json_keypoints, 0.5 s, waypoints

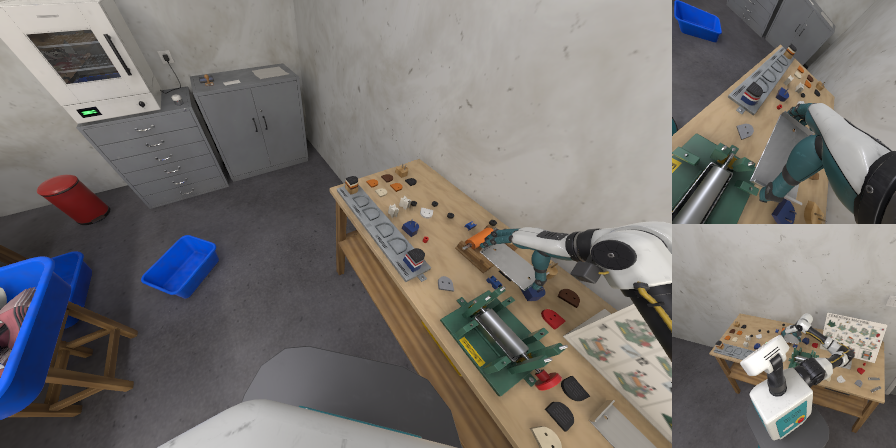R 438 -352 199, -1 0 -100, 77 64 0, 96, tips 16 -21 118, 21 114 120, 4 113 122, -13 112 119, -28 103 102. Base. Camera 76 10 687, 64 13 -76, 19 -98 -1
{"arm": {"points": [438.9, -351.8, 318.9, 393.9, -389.3, 199.2, 482.6, -314.6, 198.6], "thumb": [15.7, -21.2, 118.3], "index": [21.4, 114.5, 119.6], "middle": [4.0, 113.0, 122.0], "ring": [-12.5, 112.4, 118.6], "little": [-27.8, 103.3, 102.5]}, "base": [0.0, 0.0, 0.000]}

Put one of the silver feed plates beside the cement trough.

{"arm": {"points": [440.1, -351.2, 319.0, 395.1, -388.5, 199.2, 484.0, -313.9, 198.8], "thumb": [10.7, -9.2, 121.3], "index": [21.4, 103.5, 123.6], "middle": [4.4, 103.6, 124.0], "ring": [-11.8, 104.4, 120.8]}, "base": [-100.6, -37.4, -0.089]}
